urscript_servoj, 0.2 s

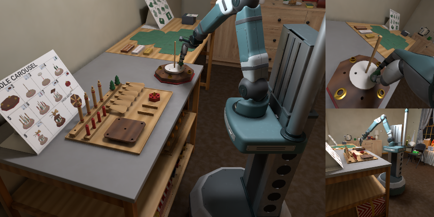R joints 65 16 116 6 29, 326 -490 874, 32 0 -95, 5 -100 2, 7, tips 15 30 124, 15 60 126, 7 44 65. Torso joints 474. Base. Camera 423 937 1486, 1 -83 -56, -100 -1 -1
servoj([1.1262, 0.2781, 2.0265, 0.1083, 0.5059])
rq_move(236)
set_thumb([0.015, 0.030, 0.124])
set_index([0.015, 0.060, 0.126])
set_middle([0.007, 0.044, 0.065])
set_torso([0.474])
set_base([0.000, 0.000, 0.0000])

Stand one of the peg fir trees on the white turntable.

servoj([1.1257, 0.2812, 2.0301, 0.0916, 0.4951])
rq_move(255)
set_thumb([0.016, 0.037, 0.123])
set_index([0.016, 0.054, 0.124])
set_middle([0.007, 0.045, 0.065])
set_base([0.000, 0.000, -0.0006])
